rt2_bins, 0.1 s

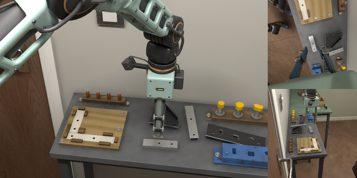R 572 -1 87, -1 1 -100, 74 68 0, 43. Camera 38 -542 829, 49 59 -64, 76 -65 -2

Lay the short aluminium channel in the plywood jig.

0 128 128 128 127 129 129 175
